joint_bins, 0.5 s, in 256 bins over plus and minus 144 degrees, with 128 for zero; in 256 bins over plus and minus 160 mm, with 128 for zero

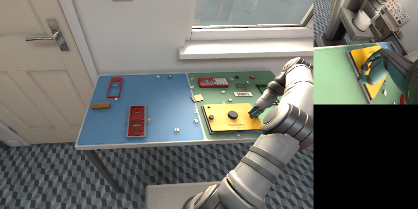R joints 52 48 17 52 4 114 -151, 384 -271 823, 0 0 -100, -43 90 1, 9, tips 14 24 90, 15 54 91, 6 36 62. Torso joints 356. Base. Head -3 48. Camera 18 153 1327, 67 -4 -74, -5 -100 0

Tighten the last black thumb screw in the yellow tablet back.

134 120 126 141 142 113 149 0 128 132 126 128 122 125 128 128 126 128 128 128 128 128 128
